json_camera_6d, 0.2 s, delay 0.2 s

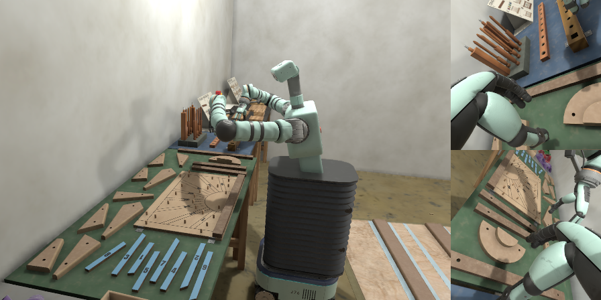R 89 -157 1848, -3 95 32, -54 25 -81, 81, tips 13 -10 103, 18 89 104, 3 90 105. L -63 -98 1706, -3 95 32, 33 31 -89, 43, tips 13 -12 105, 18 -67 105, 4 -67 105. Base. Camera 638, 4 -95 -32
{"right": {"position": [0.089, -0.157, 1.848], "rotation": [0.844, 0.199, -0.498, -0.535, 0.254, -0.806], "gripper": 0.081, "thumb": [0.013, -0.010, 0.103], "index": [0.018, 0.089, 0.104], "middle": [0.003, 0.090, 0.105]}, "left": {"position": [-0.063, -0.098, 1.706], "rotation": [0.943, -0.074, 0.324, 0.330, 0.309, -0.892], "gripper": 0.043, "thumb": [0.013, -0.012, 0.105], "index": [0.018, -0.067, 0.105], "middle": [0.004, -0.067, 0.105]}, "base": [0.000, 0.000, 0.000]}

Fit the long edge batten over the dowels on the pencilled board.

{"right": {"position": [0.089, -0.157, 1.849], "rotation": [0.844, 0.199, -0.498, -0.535, 0.254, -0.806], "gripper": 0.081, "thumb": [0.013, -0.010, 0.103], "index": [0.018, 0.089, 0.104], "middle": [0.003, 0.090, 0.105]}, "left": {"position": [-0.062, -0.055, 1.813], "rotation": [0.999, 0.033, 0.019, 0.008, 0.322, -0.947], "gripper": 0.043, "thumb": [0.013, -0.011, 0.105], "index": [0.018, -0.068, 0.106], "middle": [0.004, -0.067, 0.105]}, "base": [0.000, 0.000, 0.000]}
